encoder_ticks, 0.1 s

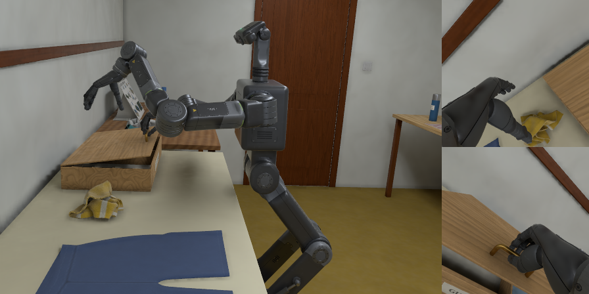R joints 25 63 -29 134 21 -68 56, 461 -271 1004, 41 0 -91, 91 1 41, 6, tips 16 36 124, 23 56 126, 4 57 125, -12 57 122, -27 53 109. L joints 85 20 -46 84 45 -106 42, 578 118 1179, 0 0 -100, -100 0 0, 96, tips 15 12 123, 21 -106 124, 4 -106 125, -13 -107 122, -28 -104 102. Torso joints 324. Base. Camera 277 1745 1447, -8 -97 -24, -100 7 5
2334,2766,1721,3577,2285,1275,2689,6,16,36,124,23,56,126,4,57,125,-12,57,122,-27,53,109,3014,2273,1522,3007,2563,847,2524,96,15,12,123,21,-106,124,4,-106,125,-13,-107,122,-28,-104,102,324,0,0,2048

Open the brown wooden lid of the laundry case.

2374,2760,1727,3575,2330,1247,2672,0,18,64,112,20,39,119,4,50,122,-12,52,120,-27,53,109,3013,2274,1522,3008,2564,846,2524,96,15,12,123,21,-106,124,4,-106,125,-13,-107,122,-28,-104,102,324,0,0,2048
